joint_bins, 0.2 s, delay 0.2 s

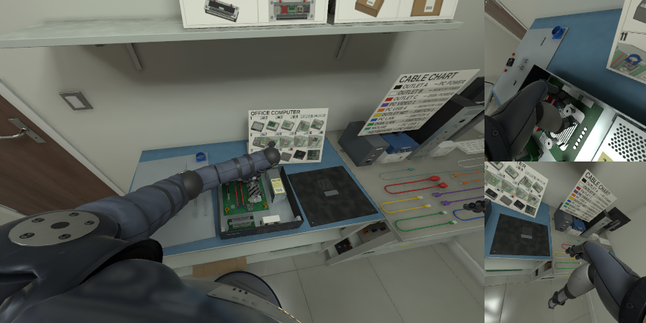R joints 83 101 -73 129 -101 64 -149, 410 -409 374, 0 0 -100, 100 0 0, 96, tips 15 -12 123, 21 106 124, 4 106 125, -13 107 122, -28 104 102. L joints 45 14 -59 70 26 -108 135, 551 144 67, 1 -19 -98, 4 -98 19, 24, tips 15 -27 124, 23 -66 126, 7 -66 125, -10 -40 65, -22 -40 59. Torso joints 819. Base. Camera 122 29 726, 60 24 -76, 37 -93 0

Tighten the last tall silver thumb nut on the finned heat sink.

128 128 128 128 128 128 128 255 128 128 128 128 128 128 128 128 128 128 128 128 128 128 128 128 127 129 127 128 127 130 32 128 128 127 128 128 128 128 128 127 128 128 128 128 128 128 128 128 128 128
